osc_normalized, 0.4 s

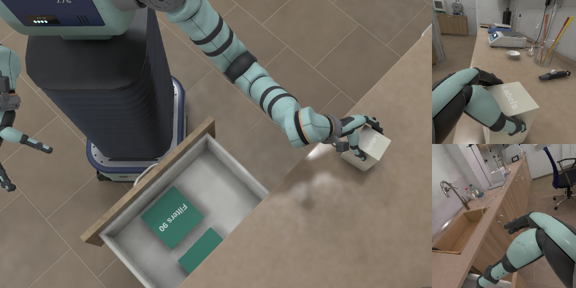R 445 -3 1167, 60 68 -41, 68 -71 -18, 81, tips 13 -10 103, 18 89 104, 3 90 105. L 345 707 990, 45 63 -63, 81 -58 0, 59, tips 13 -3 105, 18 -75 106, 3 -75 105. Camera 649 359 1952, -30 -1 -95, 0 100 -1

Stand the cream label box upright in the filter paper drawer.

[0.000, 0.000, 0.000, 0.000, 0.000, 0.000, -1.00, 0.000, 0.000, 0.000, 0.000, 0.000, 0.000, 0.000, 0.000, 0.000, 0.000, 0.000, 0.000, 0.000, 0.000, 0.000, 0.01, 0.005, -0.069, -0.008, 0.001, 0.059, -0.006, 0.000, 0.033, -0.006]
